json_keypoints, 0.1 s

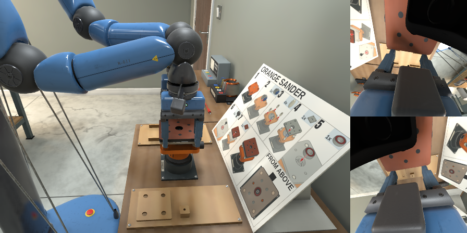R 495 -228 133, 0 -3 -100, 100 -5 0, 68. L 502 -95 133, -1 3 -100, -100 5 1, 68. Base. Camera 424 -671 443, 11 87 -47, 99 -11 2
{"right": {"points": [495.0, -224.3, 253.1, 451.5, -225.7, 133.0, 539.2, -230.5, 133.4]}, "left": {"points": [502.7, -99.0, 253.1, 458.0, -93.2, 133.4, 546.1, -97.6, 132.9]}, "base": [0.0, 0.0, 0.000]}

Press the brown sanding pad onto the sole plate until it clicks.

{"right": {"points": [494.9, -218.1, 245.4, 451.5, -215.7, 125.2, 539.1, -220.7, 125.5]}, "left": {"points": [501.2, -105.7, 247.4, 457.3, -103.8, 127.4, 545.3, -108.1, 127.5]}, "base": [0.0, 0.1, 0.000]}
